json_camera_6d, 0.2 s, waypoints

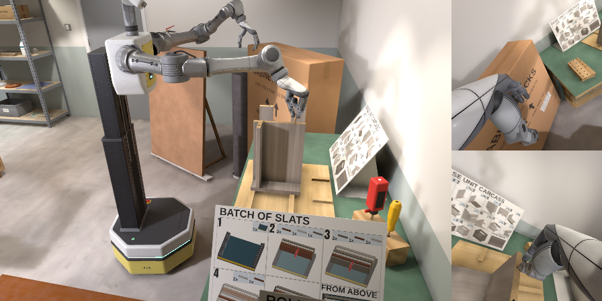R 265 -137 1208, 3 89 45, 87 19 -44, 0, tips 17 41 134, 17 60 136, 7 48 69, -11 46 61. L 128 -623 1929, -14 88 45, -97 -21 10, 67, tips 12 -9 134, 25 -93 135, 7 -93 136, -12 -93 132. Base. Camera 1509, -3 -89 -45
{"right": {"position": [0.265, -0.137, 1.208], "rotation": [0.483, -0.404, 0.776, 0.875, 0.192, -0.445], "gripper": 0.000, "thumb": [0.017, 0.041, 0.134], "index": [0.017, 0.060, 0.136], "middle": [0.007, 0.048, 0.069], "ring": [-0.011, 0.046, 0.061]}, "left": {"position": [0.128, -0.623, 1.929], "rotation": [-0.181, 0.426, -0.886, -0.973, -0.208, 0.098], "gripper": 0.067, "thumb": [0.012, -0.009, 0.134], "index": [0.025, -0.093, 0.135], "middle": [0.007, -0.093, 0.136], "ring": [-0.012, -0.093, 0.132]}, "base": [0.000, 0.000, 0.000]}

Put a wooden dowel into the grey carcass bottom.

{"right": {"position": [0.265, -0.135, 1.209], "rotation": [0.483, -0.405, 0.776, 0.875, 0.192, -0.445], "gripper": 0.000, "thumb": [0.018, 0.048, 0.132], "index": [0.018, 0.053, 0.134], "middle": [0.007, 0.048, 0.070], "ring": [-0.011, 0.046, 0.062]}, "left": {"position": [0.128, -0.623, 1.929], "rotation": [-0.181, 0.426, -0.887, -0.973, -0.208, 0.099], "gripper": 0.067, "thumb": [0.012, -0.008, 0.134], "index": [0.026, -0.092, 0.135], "middle": [0.007, -0.093, 0.136], "ring": [-0.012, -0.093, 0.132]}, "base": [0.000, 0.001, 0.000]}
